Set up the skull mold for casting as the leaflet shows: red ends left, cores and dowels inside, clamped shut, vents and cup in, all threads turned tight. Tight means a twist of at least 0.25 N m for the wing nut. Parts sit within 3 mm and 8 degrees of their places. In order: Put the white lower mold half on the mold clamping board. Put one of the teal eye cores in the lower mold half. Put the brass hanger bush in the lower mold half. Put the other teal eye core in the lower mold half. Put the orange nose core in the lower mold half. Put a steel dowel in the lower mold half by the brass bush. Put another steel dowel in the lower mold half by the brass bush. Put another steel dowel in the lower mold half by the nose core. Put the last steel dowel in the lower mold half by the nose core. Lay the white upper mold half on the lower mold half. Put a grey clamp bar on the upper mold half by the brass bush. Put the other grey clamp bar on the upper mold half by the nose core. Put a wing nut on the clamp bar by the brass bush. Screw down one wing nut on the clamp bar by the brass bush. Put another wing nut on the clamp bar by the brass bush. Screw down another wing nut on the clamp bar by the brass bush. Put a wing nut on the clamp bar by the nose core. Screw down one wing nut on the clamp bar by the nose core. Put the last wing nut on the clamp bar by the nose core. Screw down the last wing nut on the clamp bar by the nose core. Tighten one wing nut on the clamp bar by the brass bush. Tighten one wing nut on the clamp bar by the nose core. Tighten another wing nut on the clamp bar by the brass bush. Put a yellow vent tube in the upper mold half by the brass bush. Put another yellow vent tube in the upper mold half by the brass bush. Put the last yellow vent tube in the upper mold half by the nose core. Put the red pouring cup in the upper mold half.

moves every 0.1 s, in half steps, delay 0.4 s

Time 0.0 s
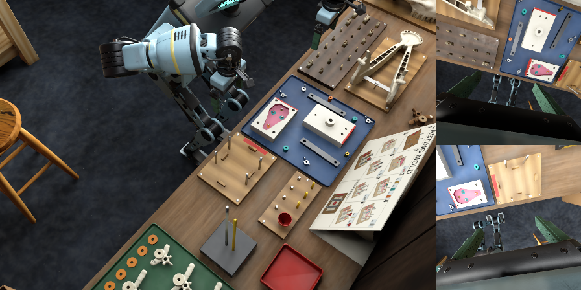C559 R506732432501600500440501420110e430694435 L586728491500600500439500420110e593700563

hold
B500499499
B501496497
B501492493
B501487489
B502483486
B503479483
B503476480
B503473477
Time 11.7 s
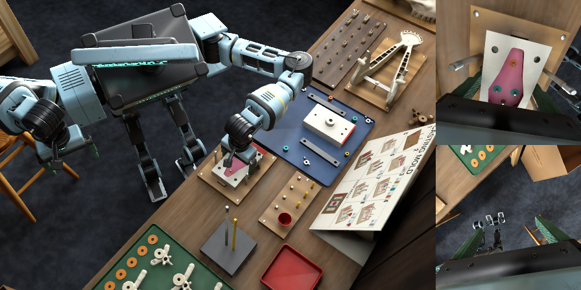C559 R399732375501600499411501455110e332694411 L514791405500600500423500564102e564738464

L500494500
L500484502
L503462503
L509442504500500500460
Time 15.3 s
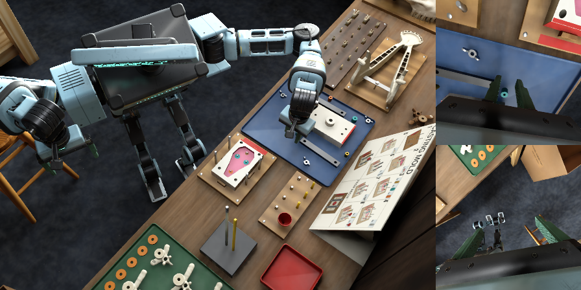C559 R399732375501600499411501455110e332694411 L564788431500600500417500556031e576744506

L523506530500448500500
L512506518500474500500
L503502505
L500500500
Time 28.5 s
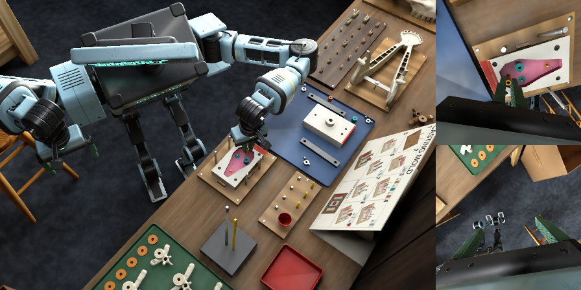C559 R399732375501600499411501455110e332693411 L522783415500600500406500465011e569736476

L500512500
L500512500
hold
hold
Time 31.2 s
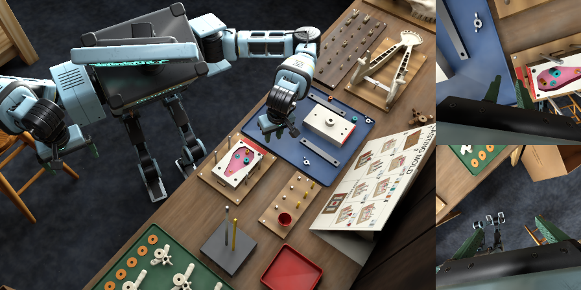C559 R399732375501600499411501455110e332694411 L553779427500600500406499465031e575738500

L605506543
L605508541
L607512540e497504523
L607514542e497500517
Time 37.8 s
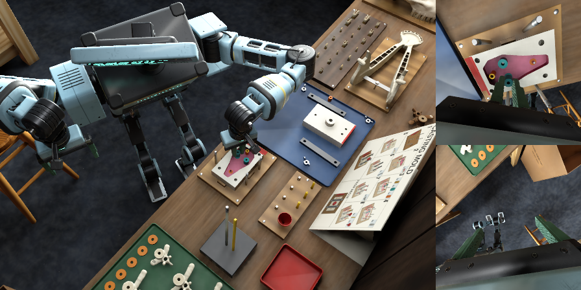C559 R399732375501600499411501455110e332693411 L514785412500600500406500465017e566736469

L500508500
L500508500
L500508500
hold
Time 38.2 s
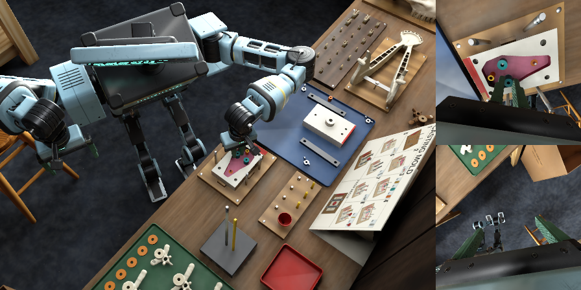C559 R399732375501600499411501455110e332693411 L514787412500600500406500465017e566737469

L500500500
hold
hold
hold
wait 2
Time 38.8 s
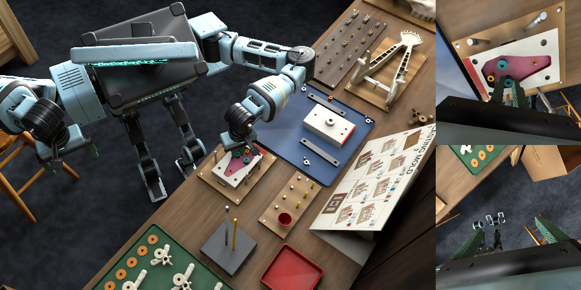C559 R399732375501600499411501455110e332693411 L514787412500600500406500465017e566737469

L500500500500500500510
hold
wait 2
L500494500
L500482500
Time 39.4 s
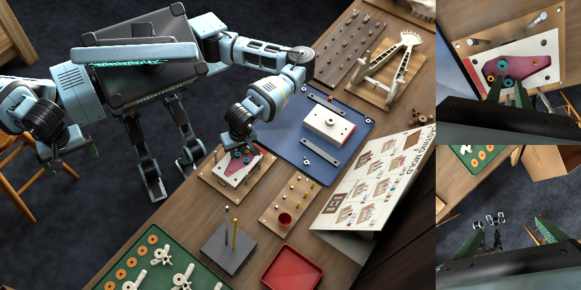C559 R399732375501600499411501455110e332693411 L514787412500600500406500465027e566737469

L512476508500498500500
L534476523500494500500
L556478541500482500500
L575480555500470500500
L583484562500458500500e529502598
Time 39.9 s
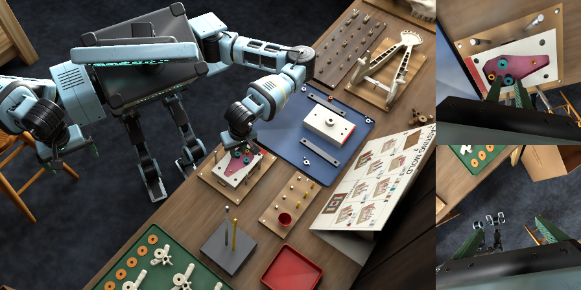C559 R398732375501600499411501455110e332693411 L515783413500600500407500464027e567736470

L588490565500450500500e522502602
L588492565502444500500
L586494565502438500500
L585496564500434500500
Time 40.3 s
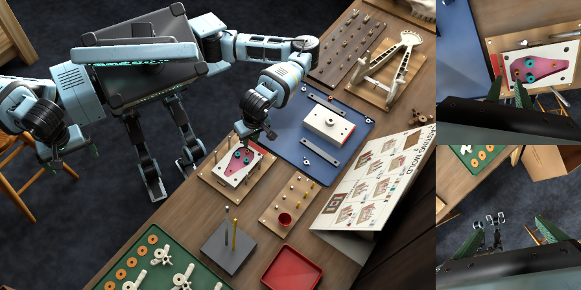C559 R399732375501600499411501455110e332693411 L529780423500600500416500446027e573736487

L587500563500432500500
L588502565502432498500
L588504565502430498500
L585506564502430500500
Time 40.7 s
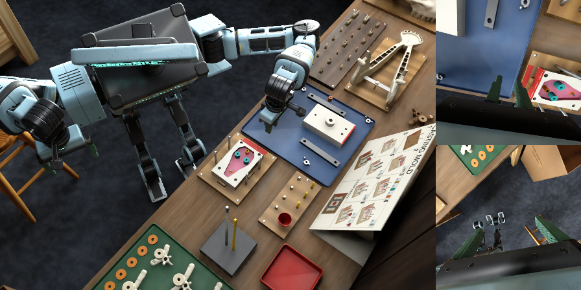C559 R399732375501600499411501455110e332694411 L550778439499600499453499412027e575740508

L587506563502432500500
L587508563500434500500
L586512565500438498500
L586516565502444498500
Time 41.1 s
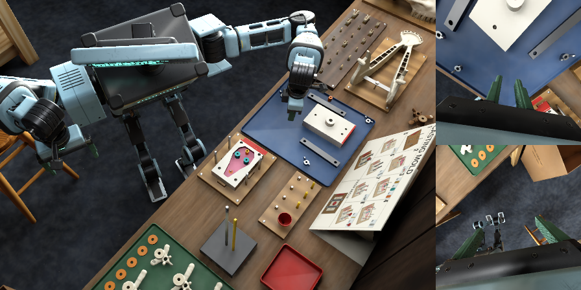C559 R399732375501600499411501455110e332694411 L567779451500600500497500400027e574745525

L585518564502450500500
L585520562500456500500
L580522558500466498500
L566524549502480498500
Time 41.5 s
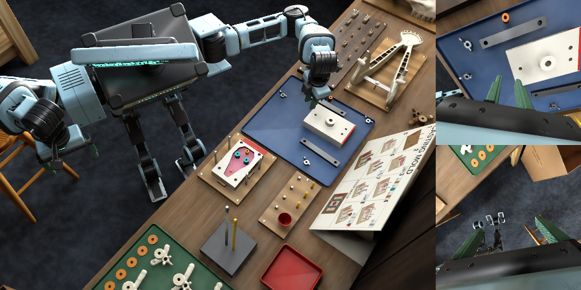C559 R399732375501600499411501455110e332694411 L588782466500600500547500412027e570749537

L546520533502492498500
L524514517500498500500
L510506508
L502502502
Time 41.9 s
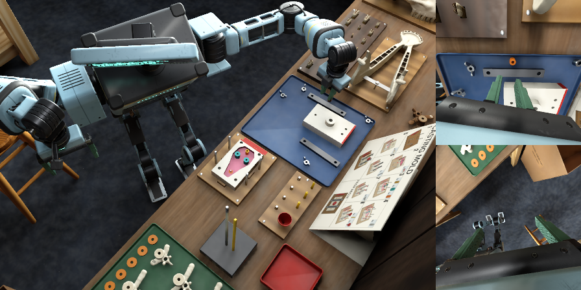C559 R399732375501600499411501455110e332694411 L603786477500600500564500423027e567750543

hold
hold
hold
L500514498
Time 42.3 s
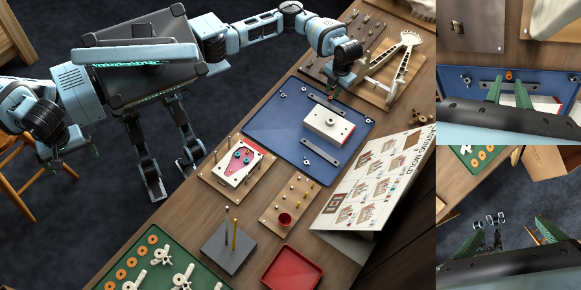C559 R399732375501600499411501455110e332694411 L606788479500600500565500424027e567750544

L502528498
L502534500
L500530500
L498518500
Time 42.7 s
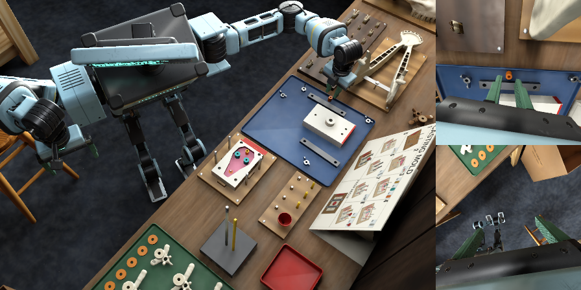C559 R399732375501600499411501455110e332694411 L606790479500600500565500424027e567750544

hold
hold
L500498500500500498473
hold
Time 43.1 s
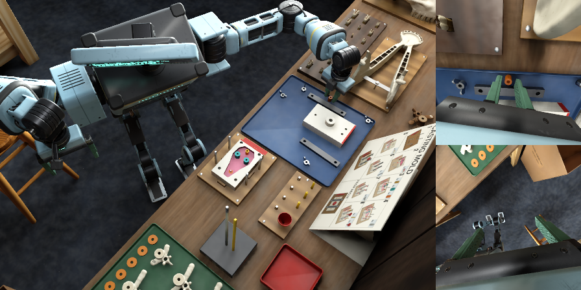C559 R399732375501600499411501455110e332694411 L606795479500600500565500424027e567751544

L500500500500500500500
hold
L500500500
L500490500
L498480498
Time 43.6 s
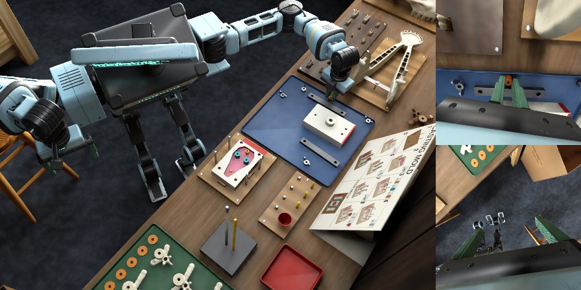C559 R399732375501600499411501455110e332694411 L606795479501600500565500424014e567751545

L487470486
L472462473500502500500
L452454459500506500500
L440454449500508500500
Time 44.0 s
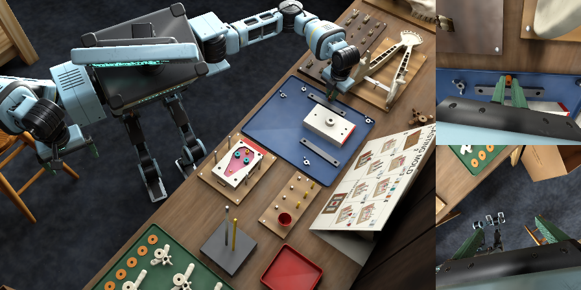C559 R399732375501600499411501455110e332694411 L606792479500600500565500424014e567751544

L427468438500514500500
L418484432500518502500
L413494429500520502500
L415496426500522500500
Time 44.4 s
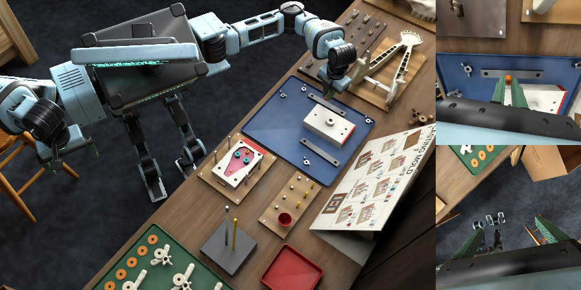C559 R399732375501600499411500455110e332694411 L595783469501600500561499421014e569749540

Re500500500 L412496425500524500500e517484437
L413494427500524502500
L413492427498526502500
L412496425498528502500
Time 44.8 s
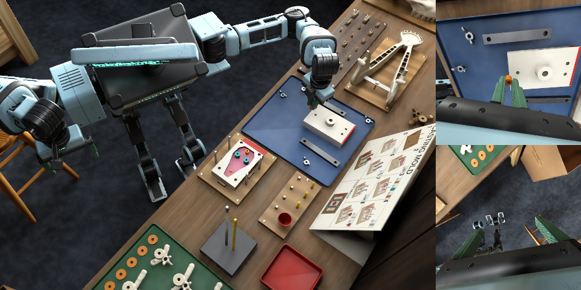C559 R399732375501600499411500455110e332694411 L576781454501600500548500412014e573748530

L413496427500528500500
L413494427500526500500
L415496426498526500500e494482405
L415498426498526502500e485478401
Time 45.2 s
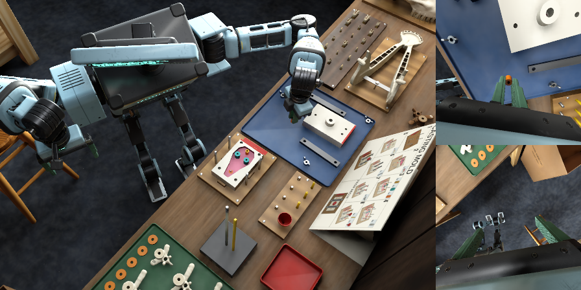C559 R399732375501600499411500455110e332694411 L557780438500600500530500404014e576744513

L413498427500524502500
L412498425500522500500
L412498425498520500500
L413502427498518500500e456488401
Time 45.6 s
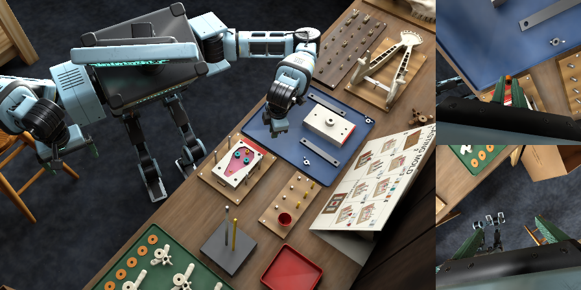C559 R399732375501600499411500455110e332693411 L540779425500600500513500401014e574740492

L417508430498516500500e454490410
L423514435498512500500e452496418
L440518449
L462516467
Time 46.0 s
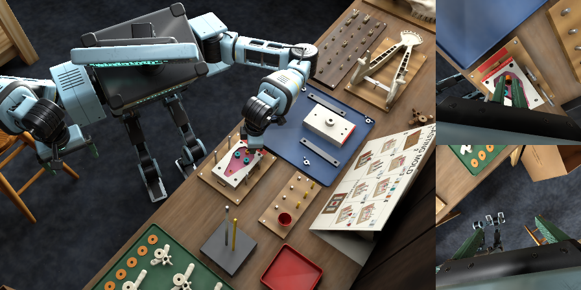C559 R399732375501600499411500455110e332693411 L519779407500600501496501400014e567738470

L483510485
hold
hold
hold
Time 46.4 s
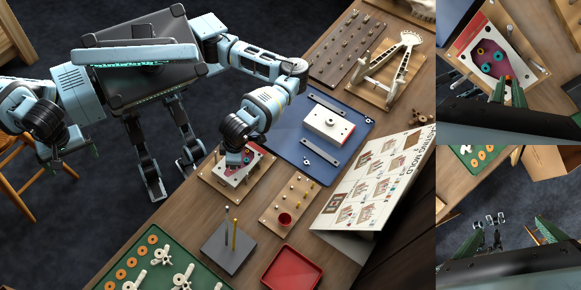C559 R399732375501600499411500455110e332694411 L508783397500600500492500400014e558738456

hold
L500504500
L500508500
L500510500
L502512500
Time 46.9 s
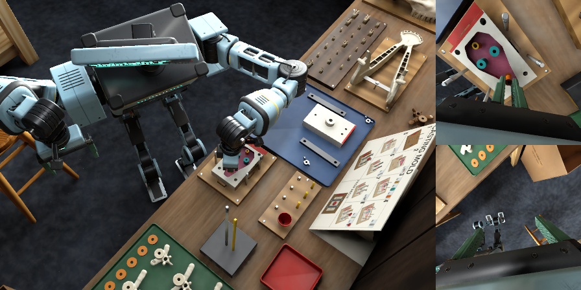C559 R399732375501600499411501455110e332694411 L507783397500600500492500400014e558738455

L500512500
L500512500
L500512500
L500512500
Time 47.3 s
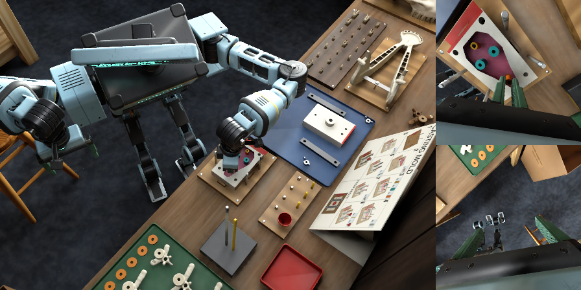C559 R399732375501600499411501455110e332694411 L507785397500600500492500400014e558739455

hold
hold
hold
L500500500500500500500
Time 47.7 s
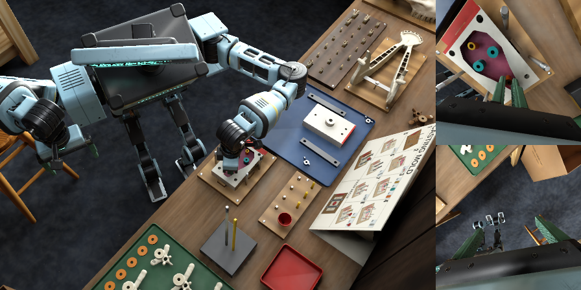C559 R399732375501600499411501455110e332694411 L507787397500600500492500400014e558741455

hold
hold
hold
L500500500500500500510
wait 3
L500498500
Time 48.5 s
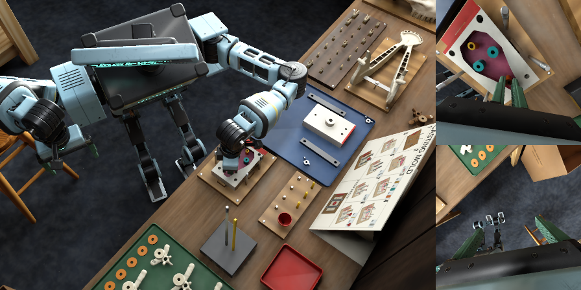C559 R399732375501600499411501455110e332694411 L507787397500600499492499400014e558741455

L500490500
L505478497
L517462492
L528450486
L537444482
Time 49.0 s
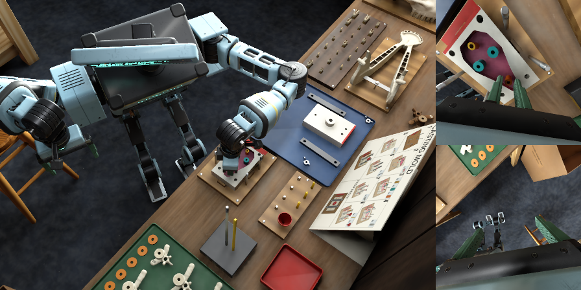C559 R399732375501600499411501455110e332694411 L507786397500600500492500400024e558740455

L548452477
L561472470
L570494464
L578514461502500500500e500506498
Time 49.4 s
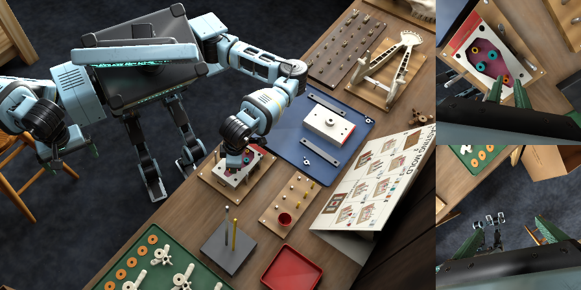C559 R399732375501600499411501455110e332694411 L513776395500600499492499400024e558736456

L583528460e499510496
L583538460e499514494
L579544460
L576542461
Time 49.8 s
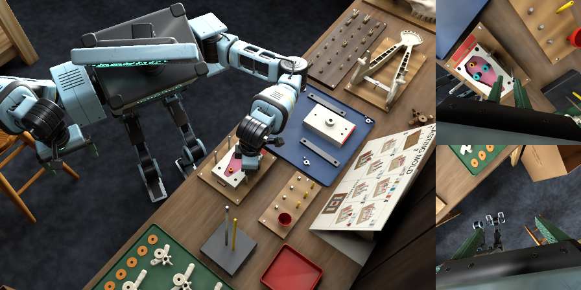C559 R399732375501600499411500455110e332694411 L525773388500600500492500400024e558736456

L567536467
L546528476
L528518486
L511508494
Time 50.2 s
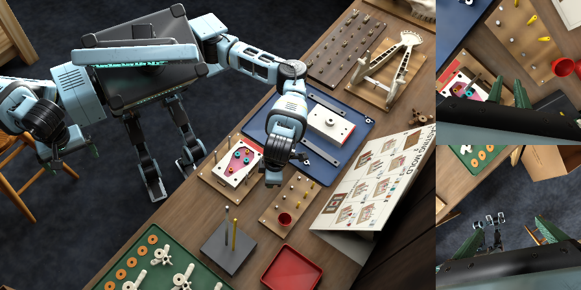C559 R399732375501600499411501455110e332694411 L544782379499600501492501400024e557740454

hold
hold
hold
L501516496
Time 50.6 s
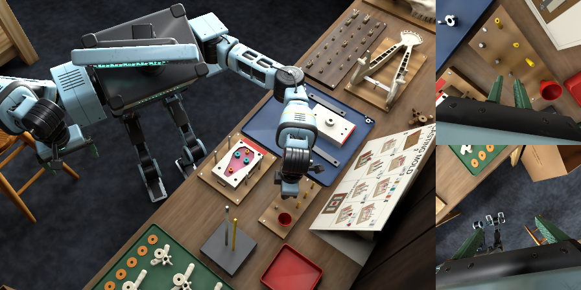C559 R399732375501600499411501455110e332694411 L551786375500600501492500400024e555742451

L501532494
L499538496
L500530498
L500518500
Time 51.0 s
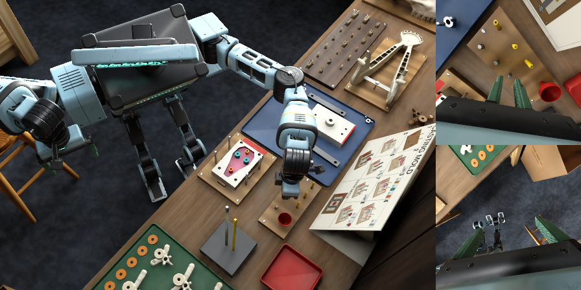C559 R399732375501600499411501455110e332694411 L551787375500600500492500400024e555742451

hold
hold
L500498500500500500476
hold
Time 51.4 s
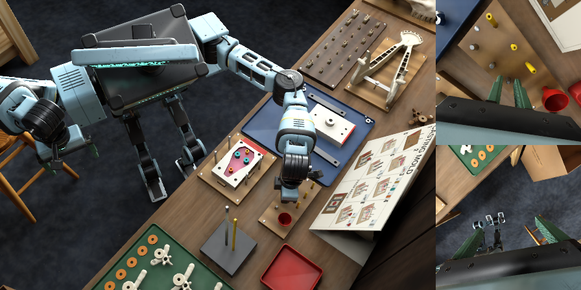C559 R399732375501600499411501455110e332694411 L551794374500600500492500400024e555746451

L500500500
hold
L500498500
L500484500
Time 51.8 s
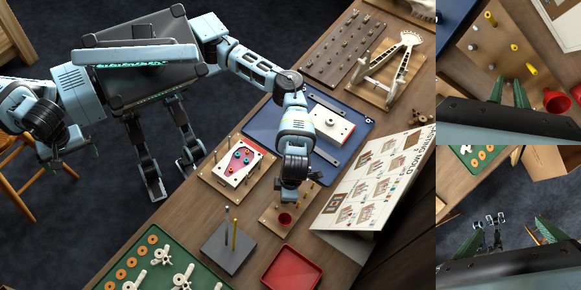C559 R399732375501600499411501455110e332694411 L551794374500600500492500400009e555746451

L498466502
L490458521e512476520
L480458541e524474538
Re500496500 L472452559
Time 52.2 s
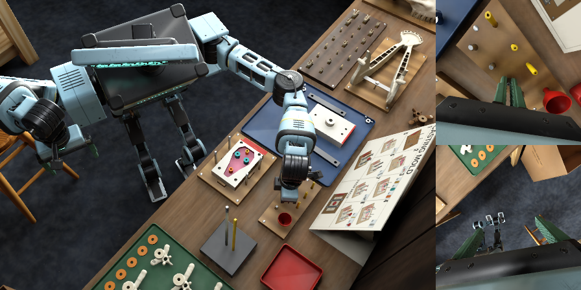C559 R399732375501600499411501455110e332694411 L551792374500600500492500400009e555745451

L464446569e534478554
L461448576e530478553
L463438573500500502500e525474552
L463448573e523482548
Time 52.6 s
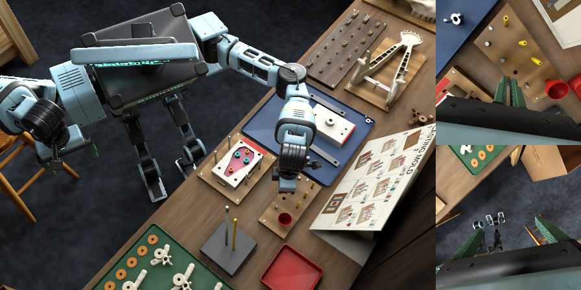C559 R399732375501600499411501455110e332693411 L548782382500600499492499400009e560740457

L466458569e517482541
L471482557
L477512546
L479540537
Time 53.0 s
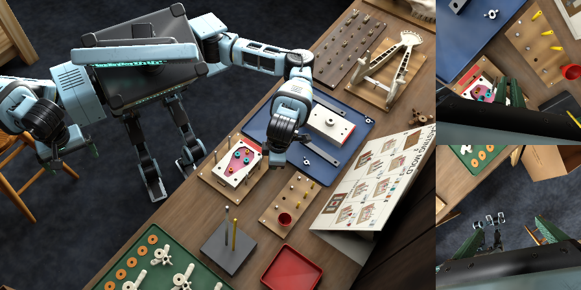C559 R399732375501600499411501455110e332693411 L540771398500600499492499400009e566736469

L483558534
L489554525
L493538516
L495520507
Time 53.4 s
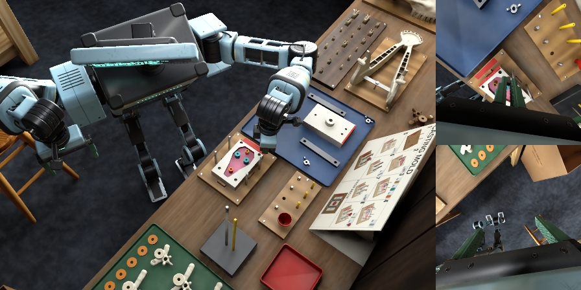C559 R399732375501600499411501455110e332694411 L534772409500600500492500400009e569737475

hold
hold
hold
L500502500
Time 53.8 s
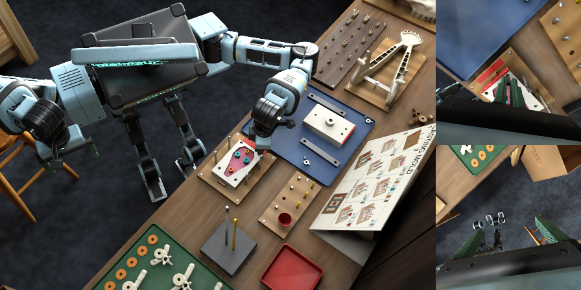C559 R399732375501600499411501455110e332694411 L533781412500600500492500400009e571741478

L500506500
L500510500
L500512500
L500512500
L500510500
L500510500
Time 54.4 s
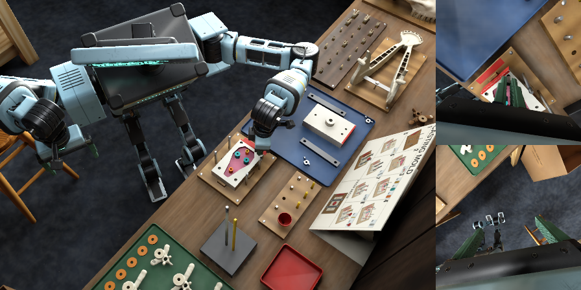C559 R399732375501600499411501455110e332694411 L533782412499600500492500400009e571741478

L500512500
L500512500
L500512500
L500510500
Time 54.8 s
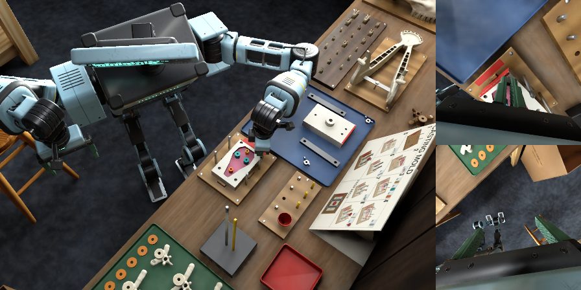C559 R399732375501600499411501455110e332694411 L533784412499600500492500400009e571743479

hold
hold
L500500500
hold
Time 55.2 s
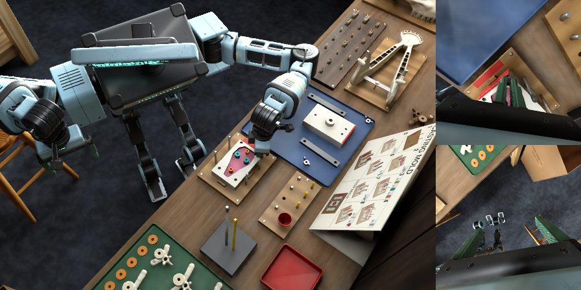C559 R399732375501600499411501455110e332694411 L533787412500600500492500400009e571744479

hold
hold
L500500500500500500510
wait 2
L500494500
L500486500
